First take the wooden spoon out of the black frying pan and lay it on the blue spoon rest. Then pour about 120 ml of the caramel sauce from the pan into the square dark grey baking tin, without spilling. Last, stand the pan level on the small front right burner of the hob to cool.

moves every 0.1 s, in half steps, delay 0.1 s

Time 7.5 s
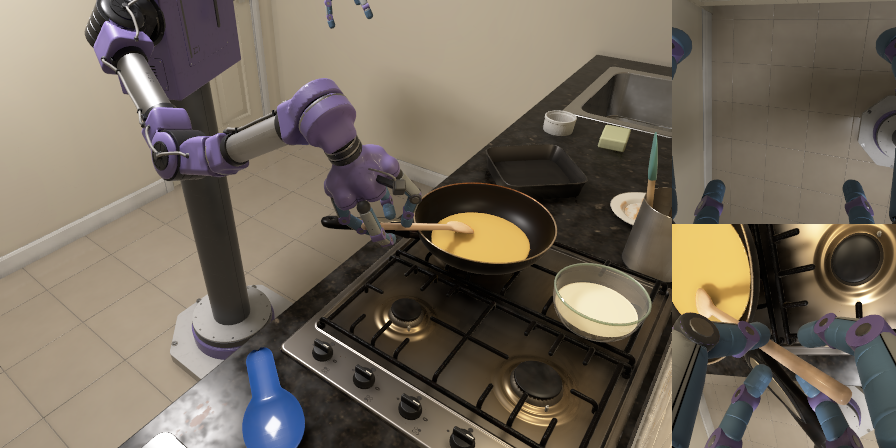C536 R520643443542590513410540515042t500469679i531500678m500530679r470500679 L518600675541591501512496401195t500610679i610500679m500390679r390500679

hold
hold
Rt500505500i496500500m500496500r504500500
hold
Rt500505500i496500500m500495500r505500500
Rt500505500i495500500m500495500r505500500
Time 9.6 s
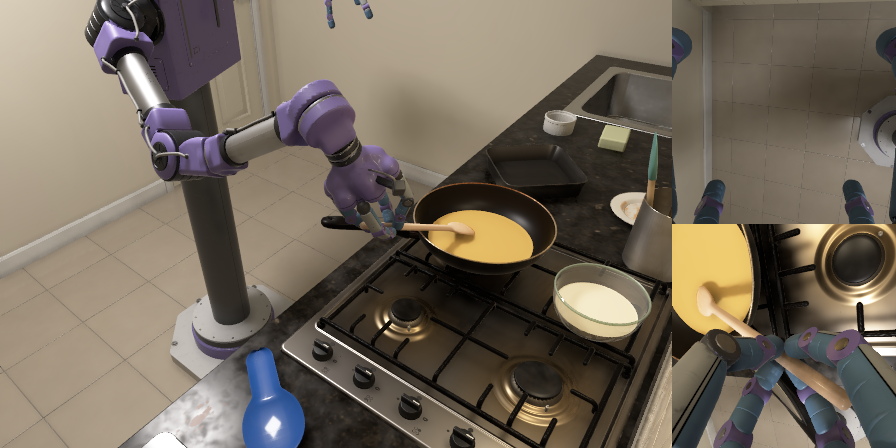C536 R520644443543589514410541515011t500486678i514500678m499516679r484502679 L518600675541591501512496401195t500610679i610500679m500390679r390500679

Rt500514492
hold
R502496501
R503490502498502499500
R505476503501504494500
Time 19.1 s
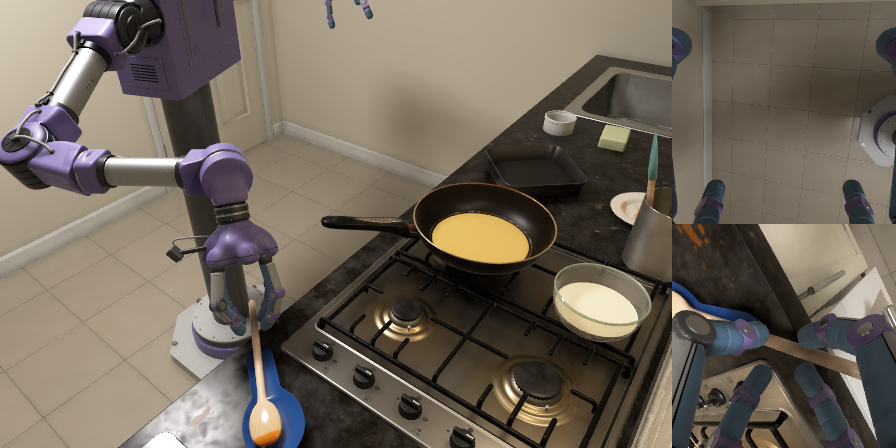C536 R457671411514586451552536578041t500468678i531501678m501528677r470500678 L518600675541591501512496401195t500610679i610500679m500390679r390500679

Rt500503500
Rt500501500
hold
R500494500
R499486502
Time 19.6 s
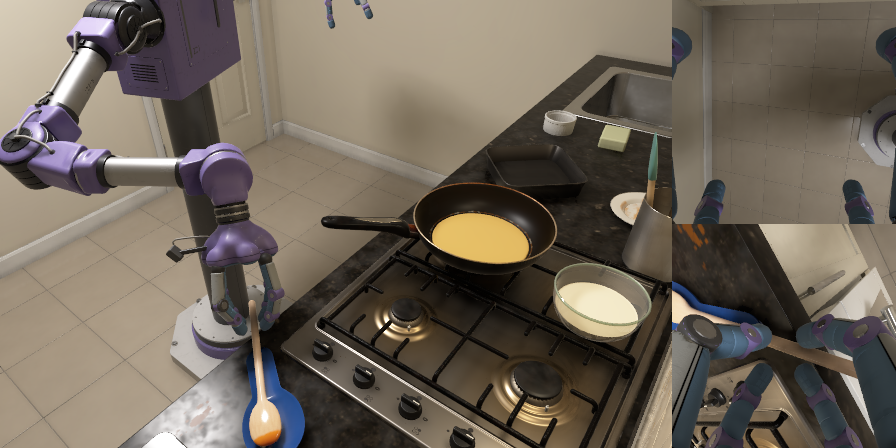C536 R457671411514586451552536578038t500471679i529500679m500529679r471500679 L518600675541591501512496401195t500610679i610500679m500390679r390500679

R498466508
R496444511
R507430516500494500500
R526428516499486497500
R545440515499476495500
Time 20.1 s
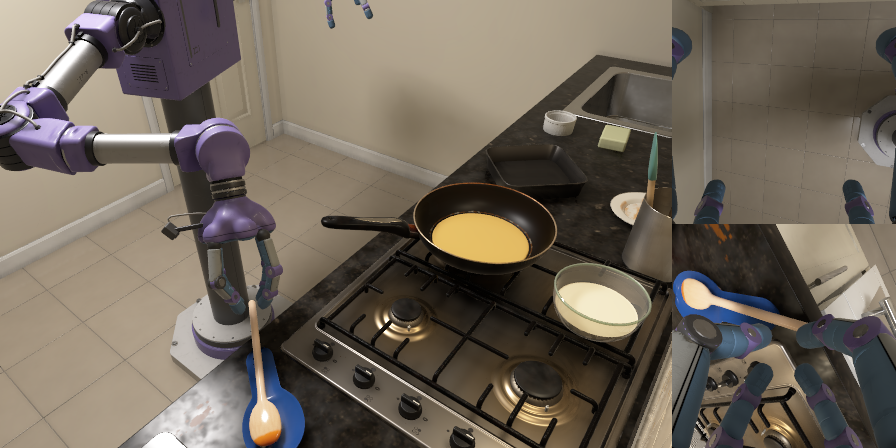C536 R458658414515586451550536579038t500471679i529500679m500529679r471500679 L518600675541591501512496401195t500610679i610500679m500390679r390500679

R558460512498468492500
R567476513496464491500
R569482514495464490500
R570482516494464491500
R569482521494464491500
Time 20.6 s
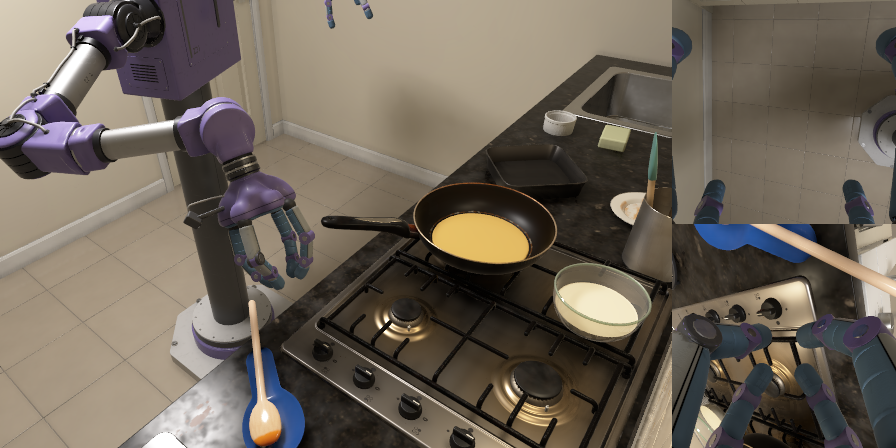C536 R475649418535583456527536589038t500471679i529500679m500529679r471500679 L518600675541591501512496401195t500610679i610500679m500390679r390500679

R567484524494464491500
R565484528495464492500
R566486530495464492500
R565488532494464491500
R560488536494464491500
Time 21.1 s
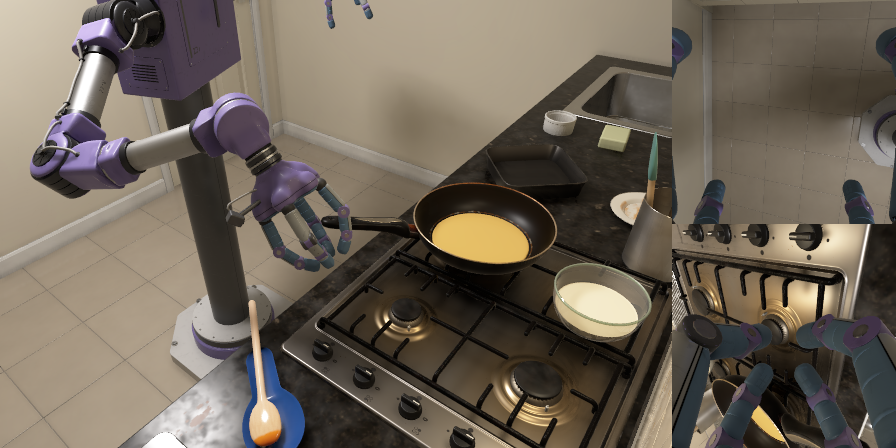C536 R493645426553578468498539592038t500471679i529500679m500529679r471500679 L518600675541591501512496401195t500610679i610500679m500390679r390500679

R558488540496464491500
R556490543496464491500
R554490546496464491500
R552492550498464492500
R551492552498464492500
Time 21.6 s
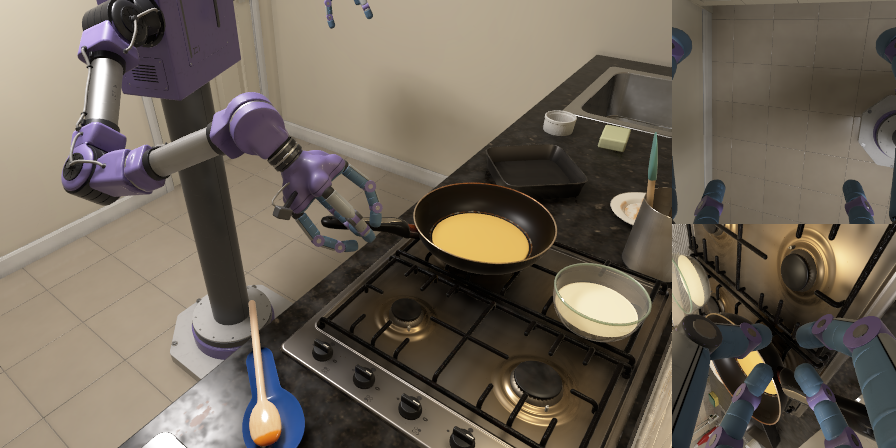C536 R509642438567573486471544585038t500471679i529500679m500529679r471500679 L517600675541591501512496401195t500610679i610500679m500390679r390500679

R547492554499464490500
R540492557500464488500
R537492555500466488500
R531494549501470491500
R523494540501478494500
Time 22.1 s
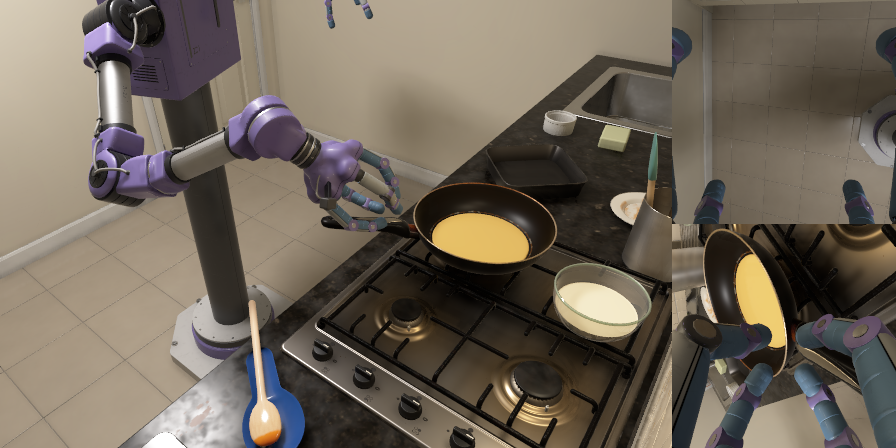C536 R519640452574567506451548573038t500471679i529500679m500529679r471500679 L518600675541591501512496401195t500610679i610500679m500390679r390500679

R512496526500486496500
R506498513500492496500
hold
R502500501
hold
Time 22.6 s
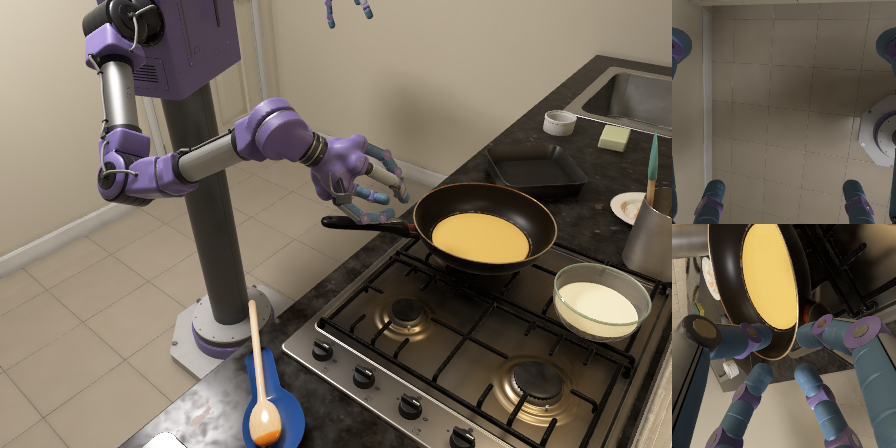C536 R523639459576564516444550567038t500471679i529500679m500529679r471500679 L518600675541591501512496401195t500610679i610500679m500390679r390500679

hold
R498510499t500488500i512500500m500512500r488500500
R498522499t500484500i516500500m500516500r484500500
R501536498
R501544498
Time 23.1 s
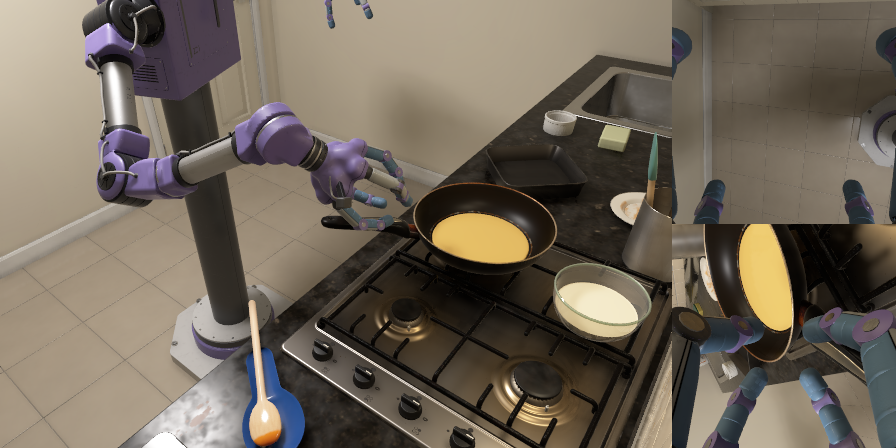C536 R523642459576564516444550567061t500459679i540500679m500539678r460500679 L518600675541591501512496401195t500610679i610500679m500390679r390500679

R500546500
R500542500
R500540500
R500538500
R500532500
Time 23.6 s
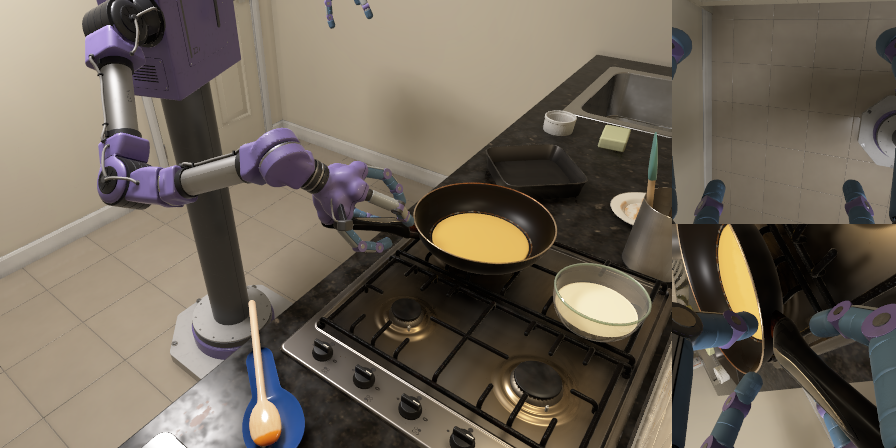C536 R523653458576564516444549567070t500455679i545500679m500544679r455500679 L518600675541591501512496401195t500610679i610500679m500390679r390500679

R500524500
R500512500
hold
hold
R500500500t500505500i495500500m500496500r505500500
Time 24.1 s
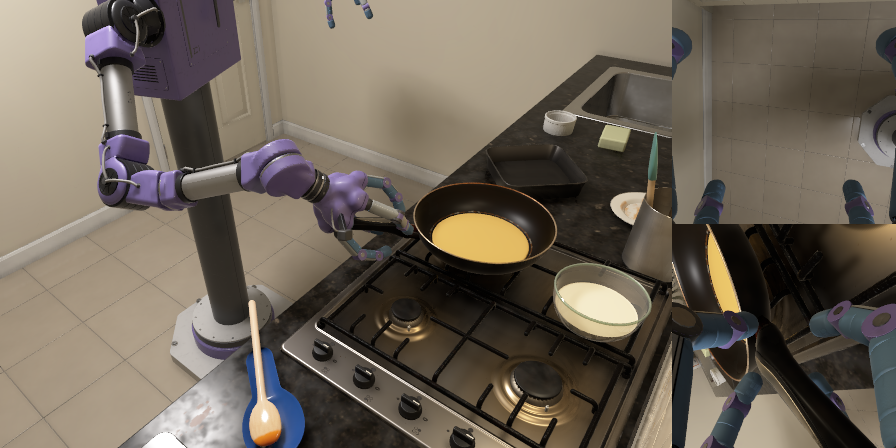C536 R523657458576564516444549567070t500455679i545500679m500544679r455500679 L518600675541591501512496401195t500610679i610500679m500390679r390500679

hold
Rt500505500i495500500m500496500r505500500
Rt500505500i495500500m500496500r505500500
Rt500505500i495500500m500496500r505500500
Rt500505500i495500500m500496500r505500500
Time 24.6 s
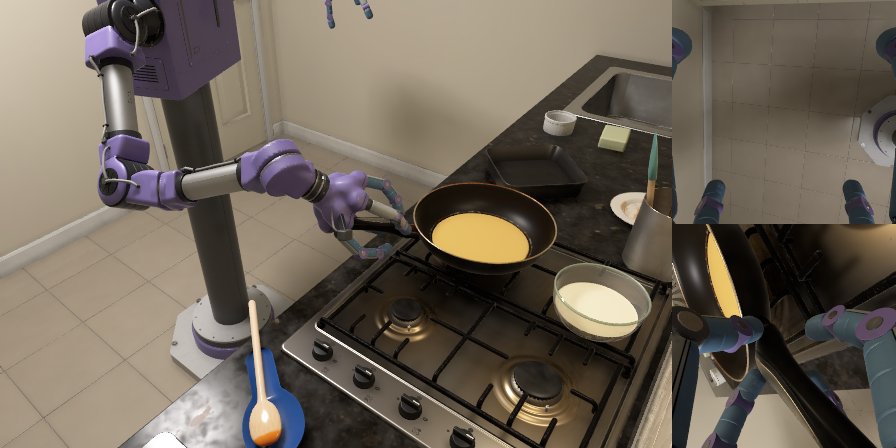C536 R523657458576564516444549567060t500461679i540500679m500540679r461500679 L518600675541591501512496401195t500610679i610500679m500390679r390500679

Rt500505500i495500500m500496500r505500500
Rt500505500i495500500m500496500r505500500
Rt500501500i495500500m500496500r505500500
Ri495500500m500495500r506500500
Ri495500499r501500499
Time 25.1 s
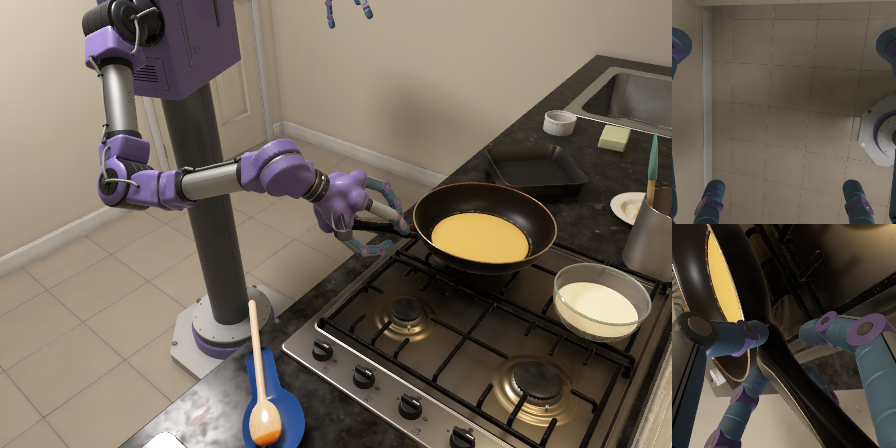C536 R523657458576564516444550567048t500467679i532500679m500535679r467500679 L518600675541591501512496401195t500610679i610500679m500390679r390500679

Ri495500500m500495500r500500499
Ri495500500m500495500
Ri496500500m500495500
Ri495500500m500495500
Ri495500500m500495500
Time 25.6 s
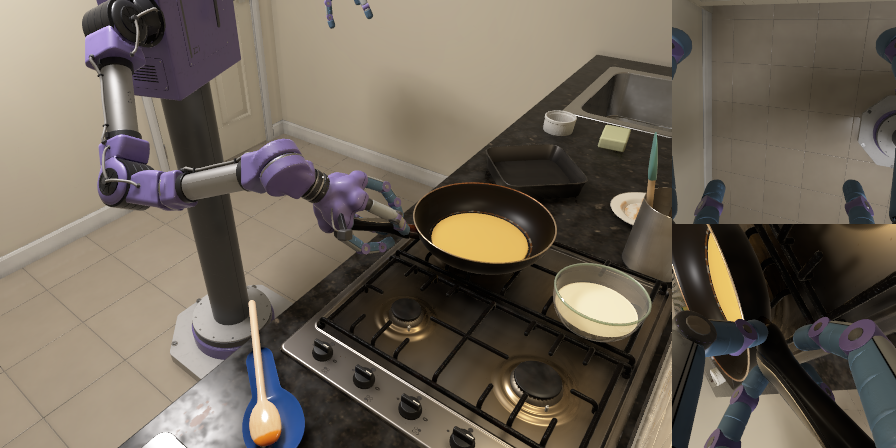C536 R523657458576564516444550567042t500466679i525500679m500527679r467500679 L518600675541591501512496401195t500610679i610500679m500390679r390500679

Ri495500500m500495500
Ri495500500m500495500
Ri494500500m500495500
Ri495500500m500495500
Ri494500500m500495500
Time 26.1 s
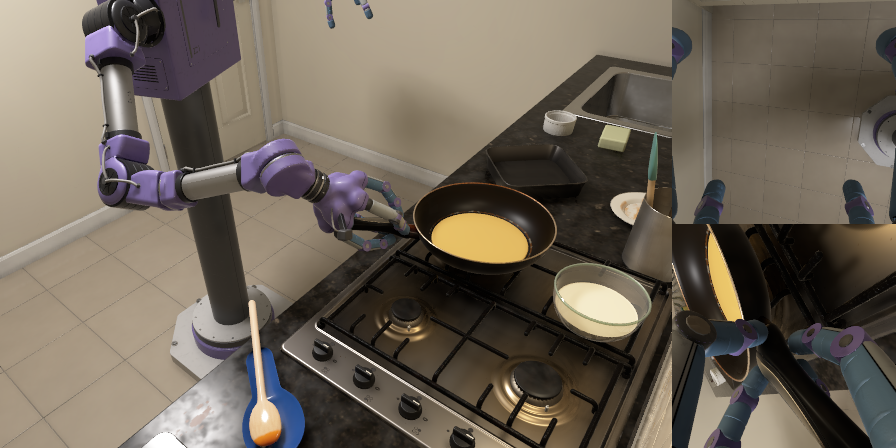C536 R523657458576564516444550567035t500466679i518500680m500521679r467500679 L518600675541591501512496401195t500610679i610500679m500390679r390500679

Ri499500499m500494500
Rt500512495i483500490m500484491r517500493
Rt500524488i468500477m500469478r533500482
Rt500532481i457500465m500459465r544500471
Rm499460467
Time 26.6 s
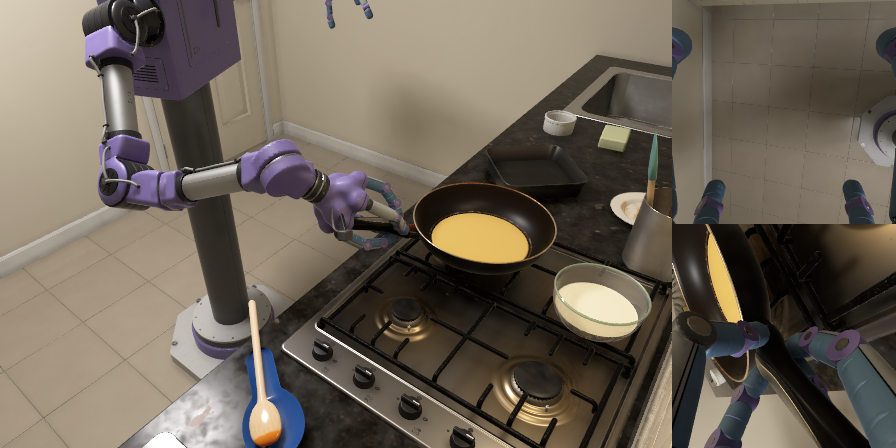C536 R523657458576563516445550567028t500469678i515501678m501516679r469500678 L518600675541591501512496401195t500610679i610500679m500390679r390500679

Rt500529483i460498467m496461468
Ri460497467r542498472
Rt500528484i460496467r542497473
hold
hold
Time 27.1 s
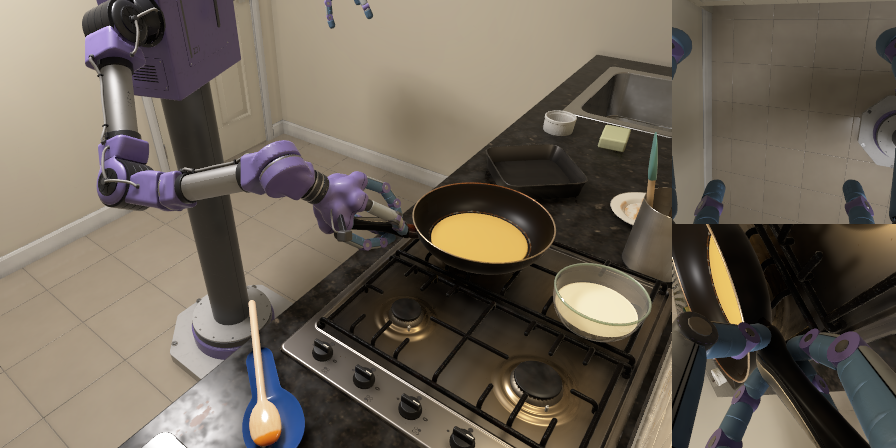C536 R523657458576563516445550567026t500470677i514502678m503515678r469501678 L518600675541591501512496401195t500610679i610500679m500390679r390500679

Rm494462468
hold
hold
R499496502
R497494501501500498500i461495468m493462469
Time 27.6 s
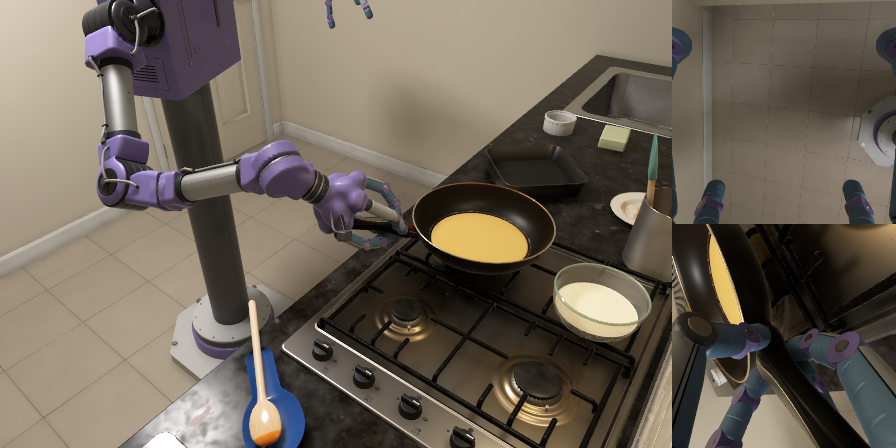C536 R523657458576563516445550567026t500470677i514502678m503515678r469501678 L518600675541591501512496401195t500610679i610500679m500390679r390500679

R498494499500500496500
R498492499500498493500m492462469r543497472
R498484499501498491500
R498474499502500489500
R500460500i461494469r543497471
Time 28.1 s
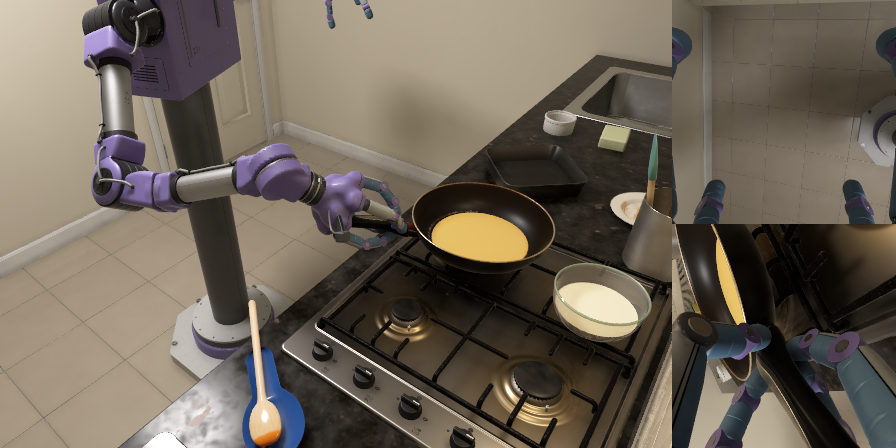C536 R522656458578560517447552567025t500471677i514502678m502516678r469502678 L518600675541591501512496401195t500610679i610500679m500390679r390500679

R503452502
R501456503501498491500
R499470502m491462469r544496470
hold
R500492500
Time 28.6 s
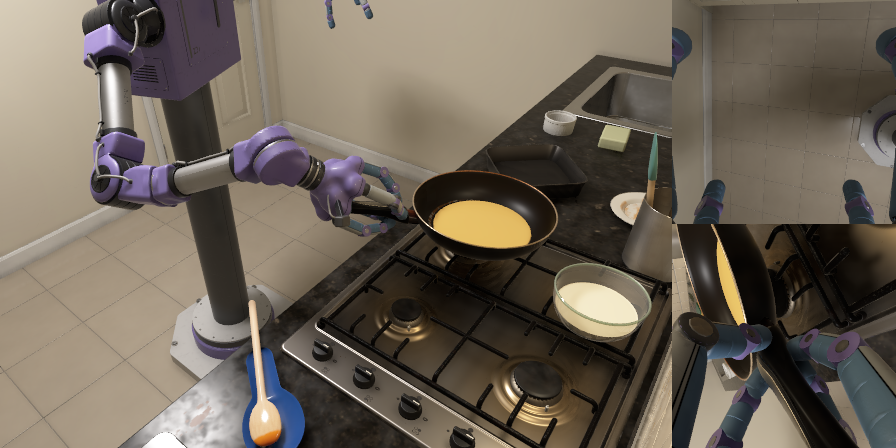C536 R522648458578560517446551567025t500471677i514503678m502516678r469502678 L518600675541591501512496401195t500610679i610500679m500390679r390500679

R500494500501500487500i462493469m490462469r544496469
R500494500502500485500
R499494502502500485500
R499494502501500487500
Ri462493470m489462469
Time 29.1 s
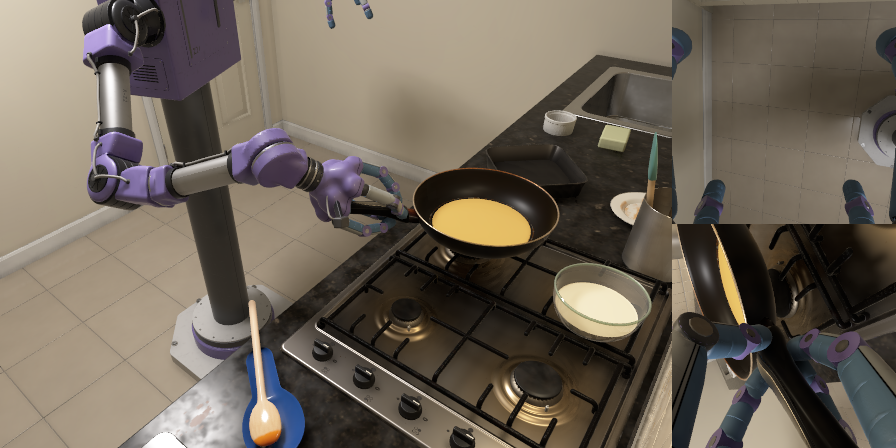C536 R522648458580558517448552567025t500471677i514502678m502516678r469502678 L518600675541591501512496401195t500610679i610500679m500390679r390500679

R502494501500500488500
R502496501
Rt501528483m488462469r545496468
hold
hold
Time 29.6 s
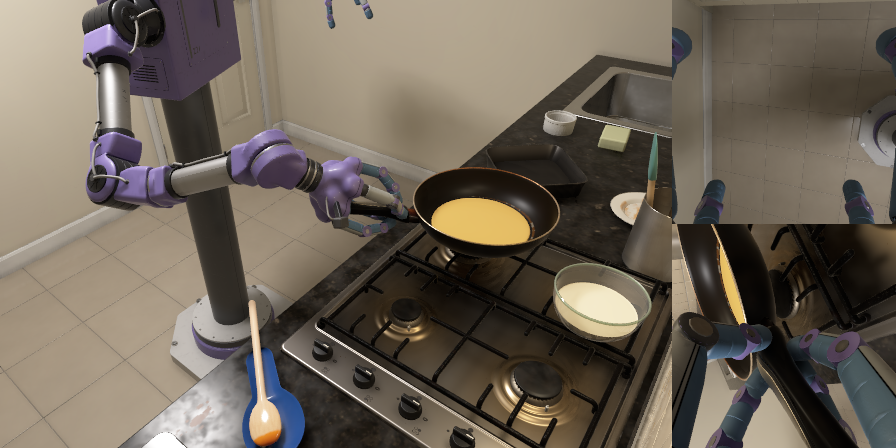C536 R523648458580557517448553567025t500471677i514502678m502516678r469502678 L518600675541591501512496401195t500610679i610500679m500390679r390500679

R501494503
R502494504t501528483i463492470m487463469r545496467
hold
hold
hold
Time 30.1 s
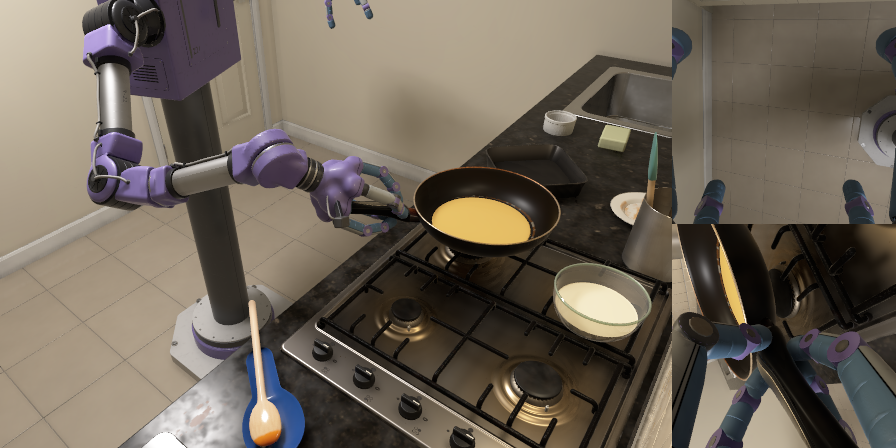C536 R523648458580557517448553567025t500471677i514502678m502516678r469502678 L518600675541591501512496401195t500610679i610500679m500390679r390500679

R507494504500498488500t501528483i463492471m486463469
R515492509
R530492516501494491500
R544492524500492493500
R561492534498490492500t501528483i464491472m485463470
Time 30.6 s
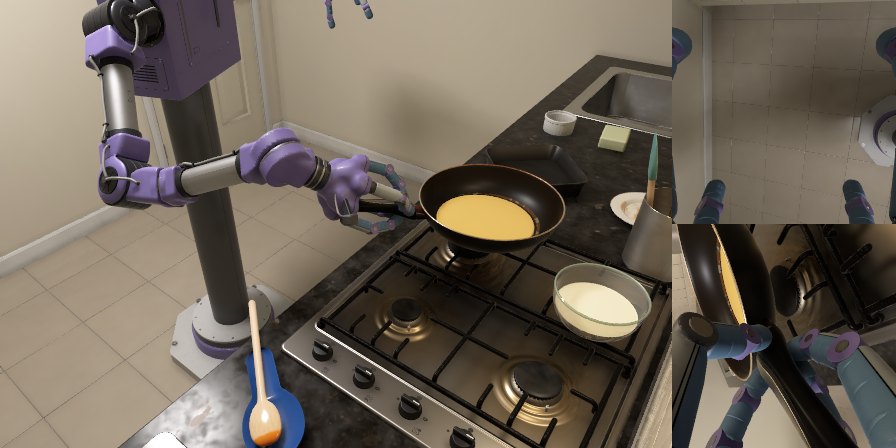C536 R527647461580557519446553565025t500471677i514503678m502516678r469502678 L518600675541591501512496401195t500610679i610500679m500390679r390500679

R574490540496488491500
R583488545496488491500
R586490547496486491500
R588490548498486492500
R588488548497486493500
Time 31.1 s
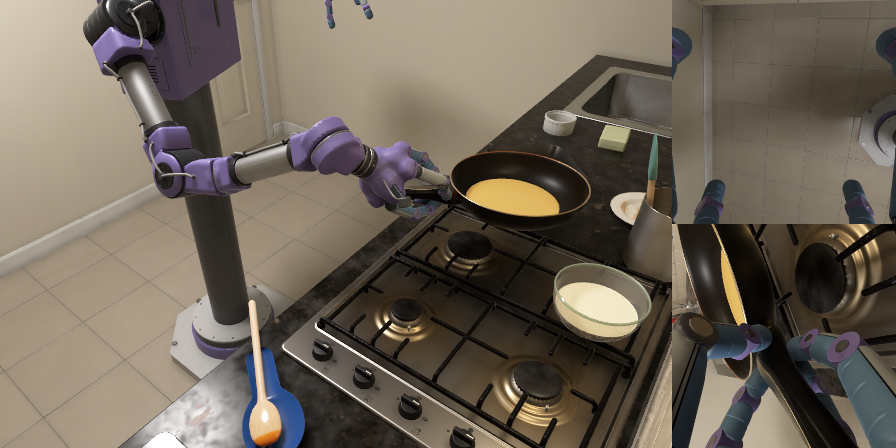C536 R548647472576559526438555556025t500471677i514502678m502516678r469502678 L518600675541591501512496401195t500610679i610500679m500390679r390500679

R588488548495488492500t501528483m484463470
R586486547495488492500
R577480542491490492500
R563470538486492492500
R537464527483496494500t501528483i465490473m483464470
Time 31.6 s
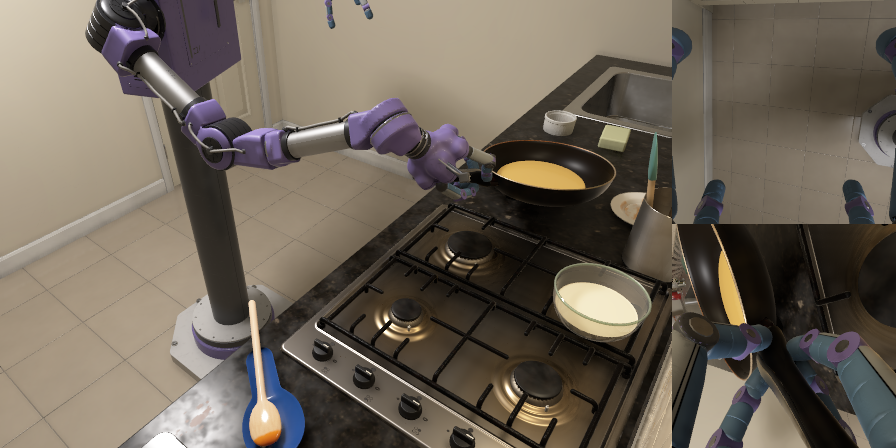C536 R570645485571563531430557544025t500471677i514502678m502516678r469502678 L518600675540591501512496401195t500610679i610500679m500390679r390500679

R517460515483500494500
R504462509483502494500t501528483r544495469
R501462510481502493500t501528483m482463470r545495467
R501464514481500493500
R502466515483500494500
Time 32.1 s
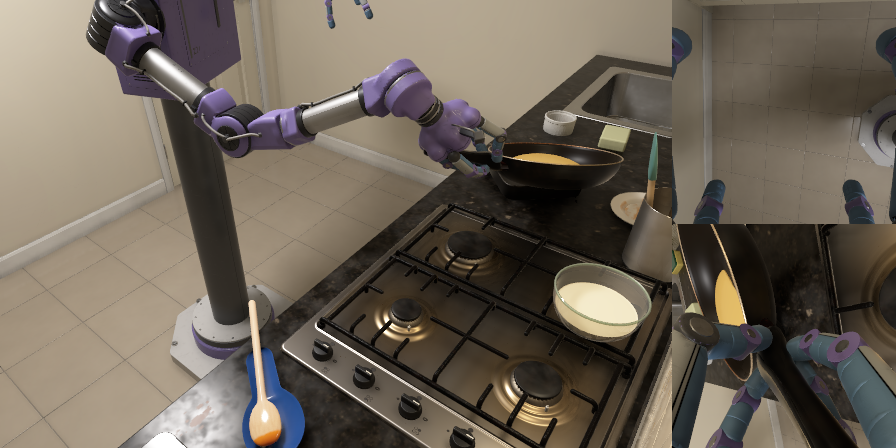C536 R574636489569571518428562531025t500472677i514502678m502516678r469502678 L518600675540591501512496401195t500610679i610500679m500390679r390500679

R502468515484500495500t501528483r544495469
R501470514487500494500
R500476512491500492500
R500482507496500491500
hold
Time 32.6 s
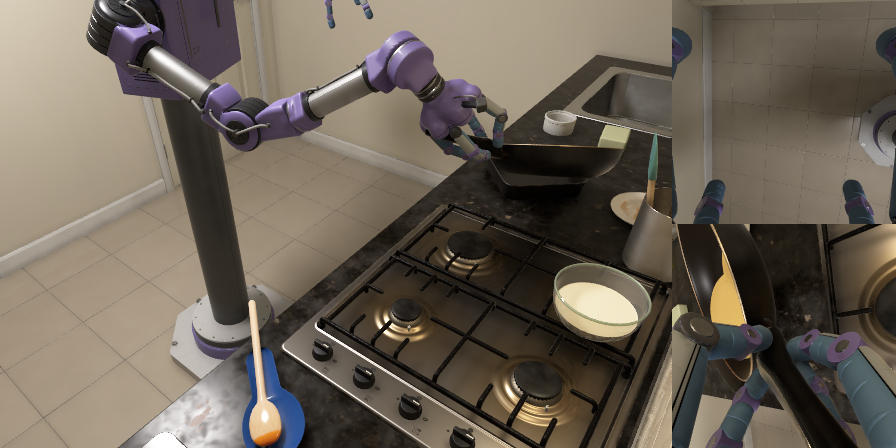C536 R574631492567574507426564521025t500472677i514502678m501516678r469502678 L518600675540591501512496401195t500610679i610500679m500390679r390500679

Rt501528484i466489474m482464470
Rt501528483
hold
R498494499505500491500t501527483
Rt501527483r544494468
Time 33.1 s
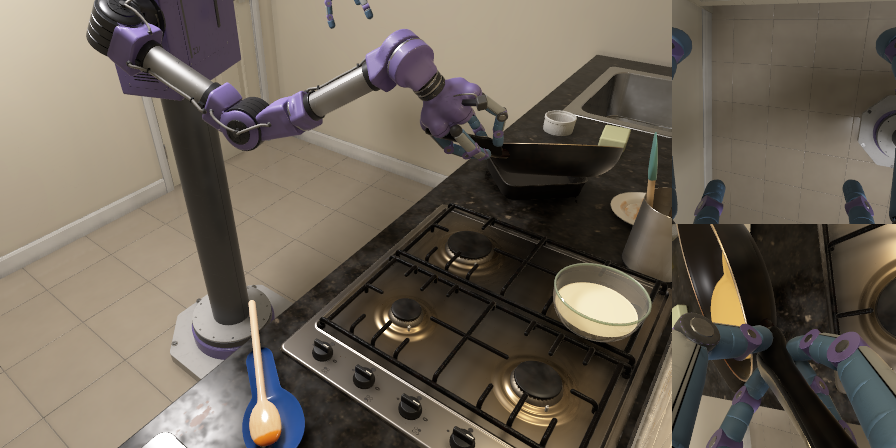C536 R574630492567574507426564521025t500472677i514503678m501517678r469502678 L518600675541591501512496401195t500610679i610500679m500390679r390500679

R499490502t501527483
R500486504501502491500t501527484
R502482508495502492500t501527484
R503478511492502493500
R503476511491500492500
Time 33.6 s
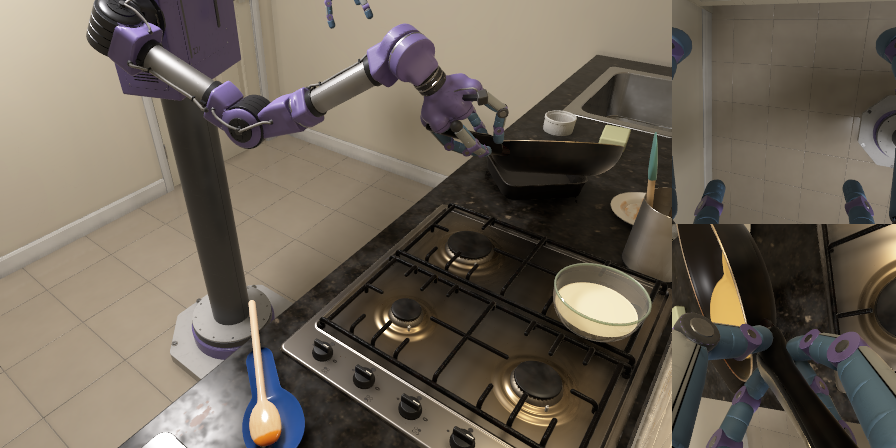C536 R575629493566575504426564519025t500472677i514503678m501517678r469502678 L518600675541591501512496401195t500610679i610500679m500390679r390500679

R503476514491500492500
R501478517490500494500
R500480516490500494500
R501480514492500493500
R500482512494502491500
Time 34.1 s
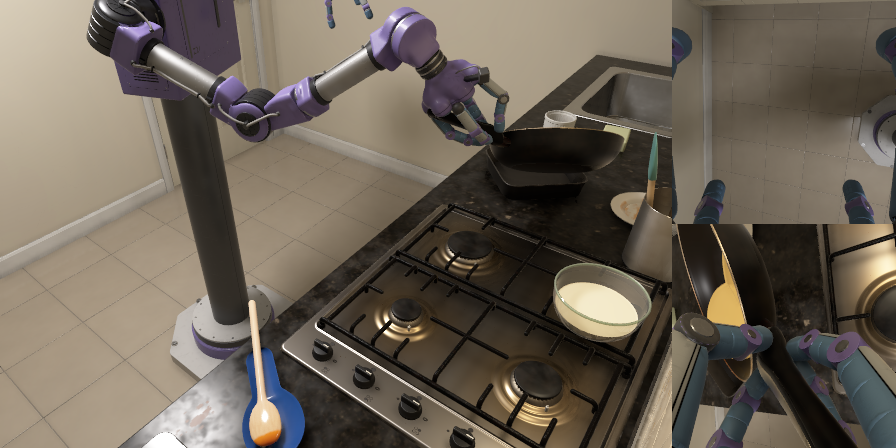C536 R575624497564576495424564511025t500472677i513503678m501517678r469502678 L518600675540591501512496401195t500610679i610500679m500390679r390500679

R502482513494500491500
R500484512495500492500
R501484510495500492500
R502484513495500492500
R502484513495500492500t501527484i467488475r545494467
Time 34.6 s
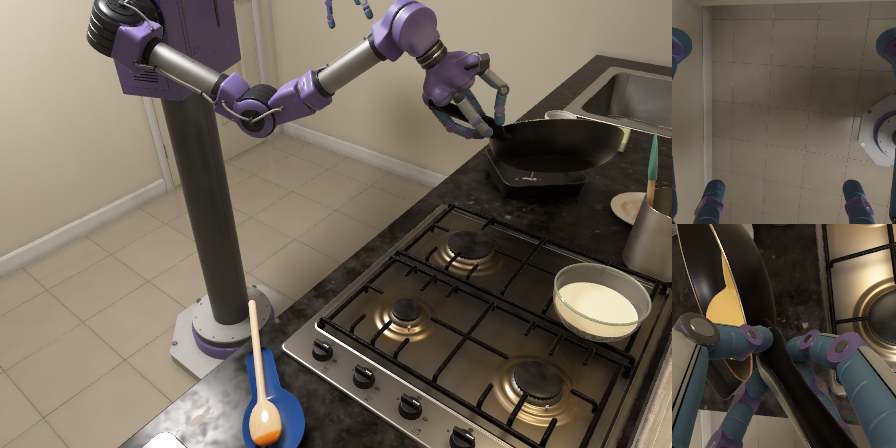C536 R576622500563576489424564507025t500472677i513503678m501517678r468502678 L518600675540591501512496401195t500610679i610500679m500390679r390500679

R500484512495500492500
R500486512494500491500
R501484514494500491500
R502486513495500492500
R502486513495500492500
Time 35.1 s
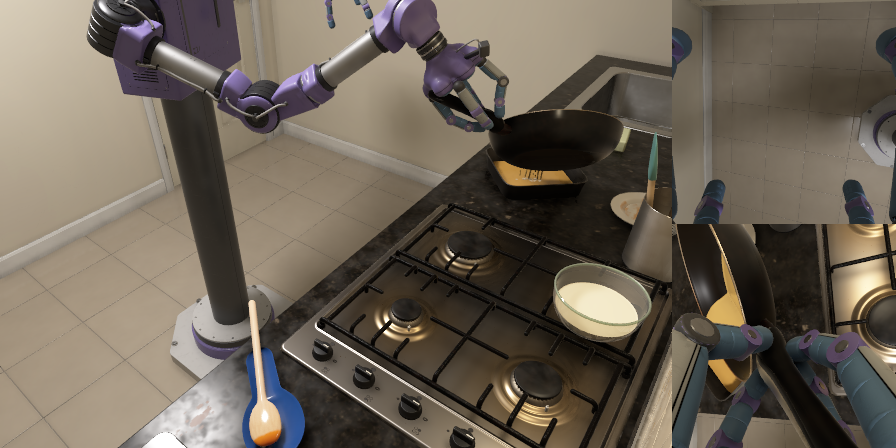C536 R576619503563576483423564502025t500473677i513502678m501517678r468503678 L518600675541591501512496401195t500610679i610500679m500390679r390500679

R500486512495500492500
R500488512495500492500
R500490507497500493500
Rt501526485i468488476m483464471r546493466
hold
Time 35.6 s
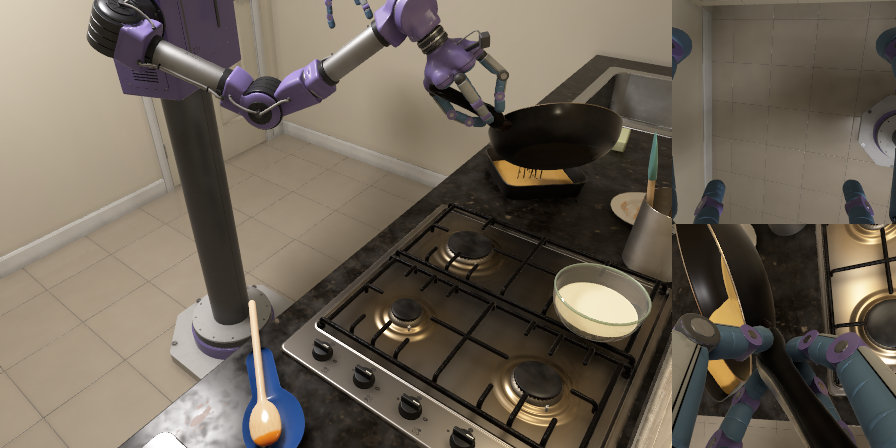C536 R577617505562576480422563498024t500473677i513502677m500517678r468503678 L518600675541591501512496401195t500610679i610500679m500390679r390500679

R498494499501502491500
hold
hold
hold
hold
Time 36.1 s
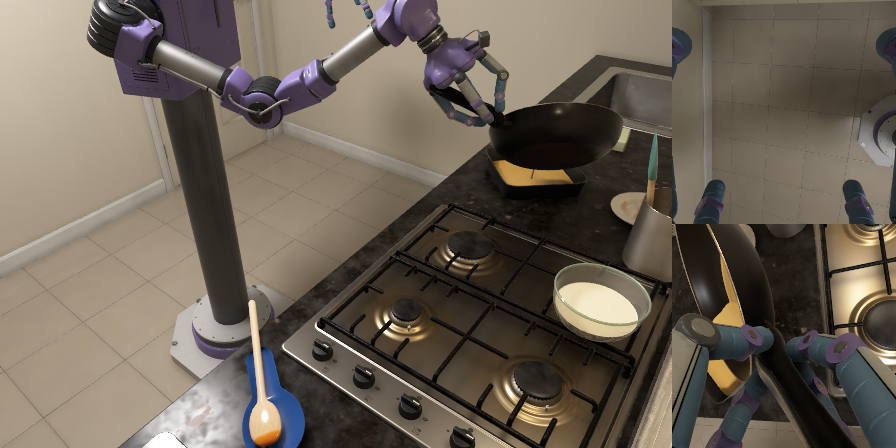C536 R577617505562575479423563499024t500473676i512502677m500517678r467503678 L518600675541591501512496401195t500610679i610500679m500390679r390500679

hold
R497496501
hold
Ri470488477m484464471r547493465
hold
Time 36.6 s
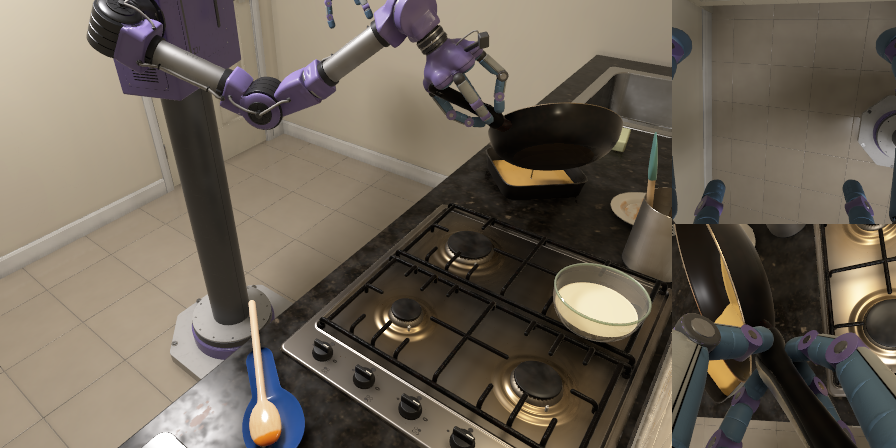C536 R577618505562575479423563499024t500473676i512502677m500517678r467503678 L518600675541591501512496401195t500610679i610500679m500390679r390500679

hold
hold
R499492502500500493500t500525486r548493465
hold
hold
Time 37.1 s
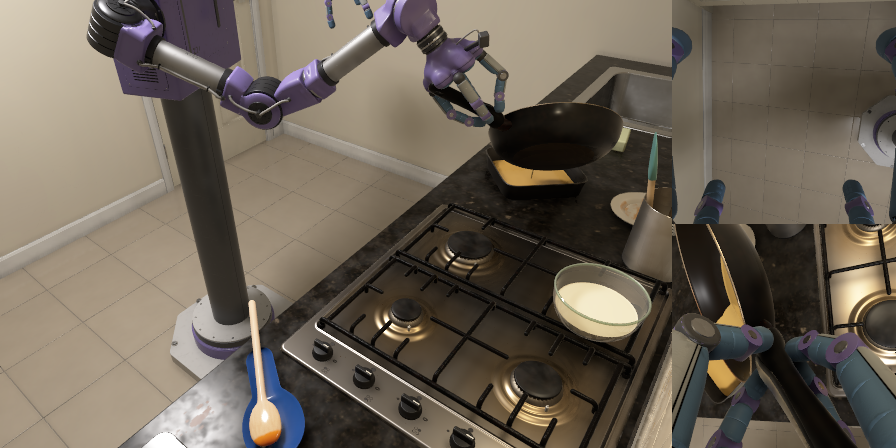C536 R577617505562575478423563498024t500473677i512502677m500517678r467503678 L518600675541591501512496401195t500610679i610500679m500390679r390500679

R499494502
hold
hold
hold
hold
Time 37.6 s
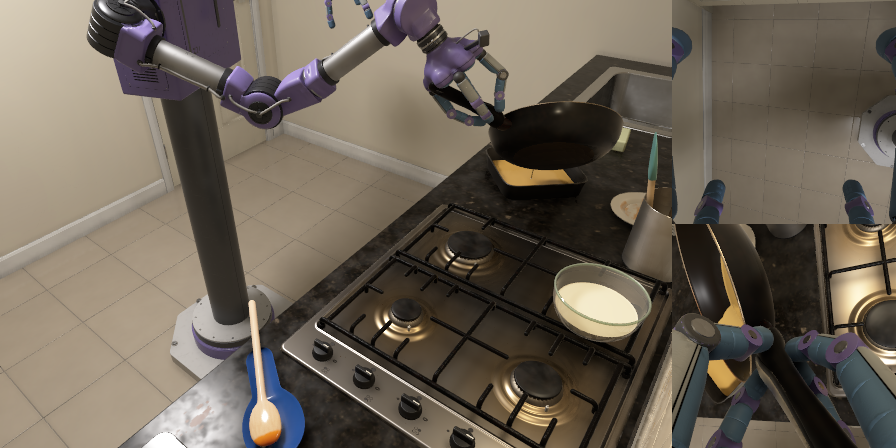C536 R577617505562575478423563498024t500473677i512502677m500517678r467503678 L518600675541591501512496401195t500610679i610500679m500390679r390500679

R497498498502500492500t500524486i471488478m485464471r548492464
R497502493507500492500
R496508484512500491500
R496512476516500489500
R494518471521498489500
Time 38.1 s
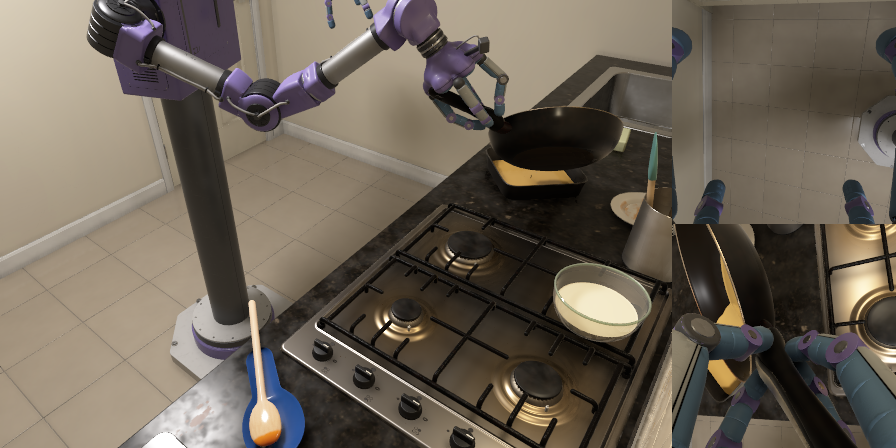C536 R576619503563576482423564502024t500473677i512502678m500517678r467502678 L518600675541591501512496401195t500610679i610500679m500390679r390500679

R494520468523498488500
R494520468523500488500
R493522470523500488500t500523487i471488479r548492463
R494522471523500488500
R494524471525500489500
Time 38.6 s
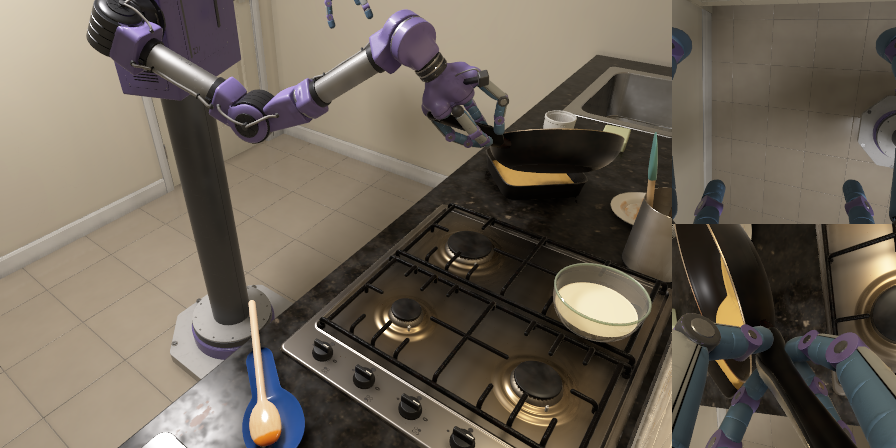C536 R575626495565576498425565514024t500473677i513502678m500517678r468502678 L518600675541591501512495401195t500610679i610500679m500390679r390500679

R494526475526500488500
R493526477526500488500
R492528479528500489500t500522488
R488526477529502487500
R474528473527506486500
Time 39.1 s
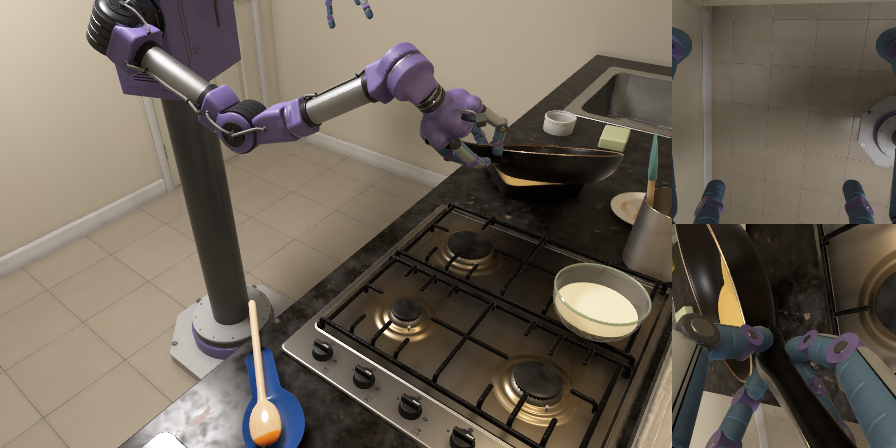C536 R574635489568572514427562529024t500473677i513502678m500517678r468502678 L518600675541591501512495401195t500610679i610500679m500390679r390500679

R458526470525512485500
R434522467524520484500t500521489i472488479r548492462
R416514465521526485500
R406510466517530487500
R405510468515532486500
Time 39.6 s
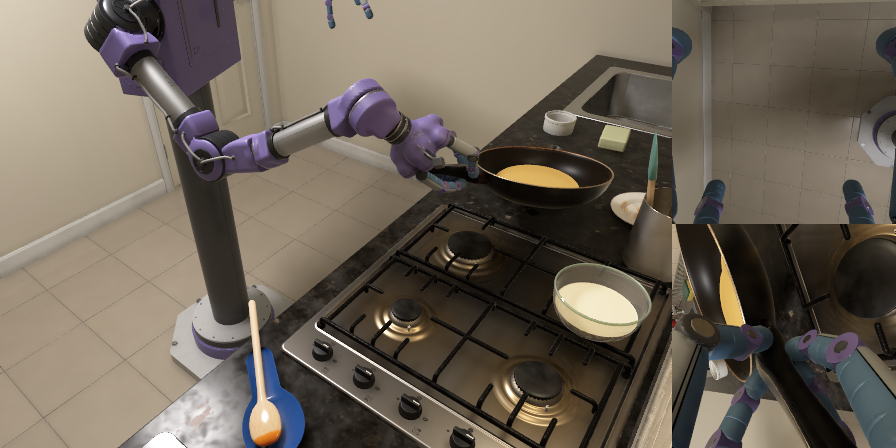C536 R558641480575565515439559553024t500473677i513502678m500516678r468502678 L518600675541591501512495401195t500610679i610500679m500390679r390500679

R405510468515532486500t499520490m485465471
R406508466513530487500
R409508466512532488500
R410508467510532487500
R413508466507532488500
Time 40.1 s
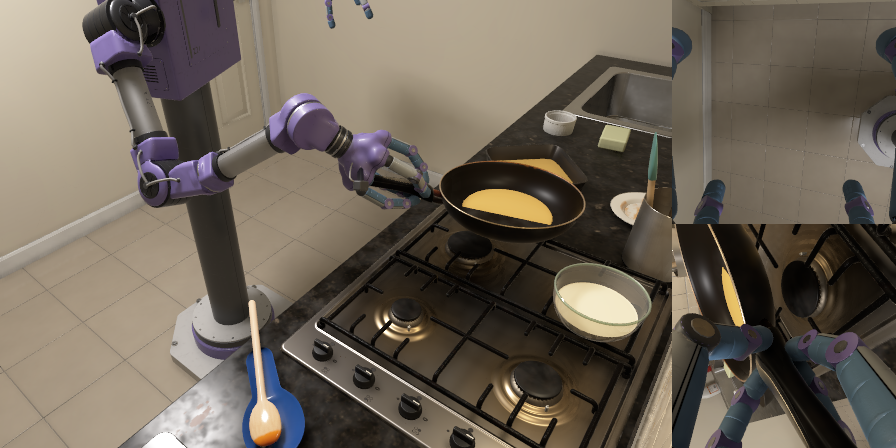C536 R534645471580560497461554574025t500472677i513502678m500516678r468502678 L518600675541591501512495401195t500610679i610500679m500390679r390500679

R416508465506534490500
R420508466503534490500
R420506466502534489500
R423506465501534491500
R426506467501534491500t499520490i472488480m486465472
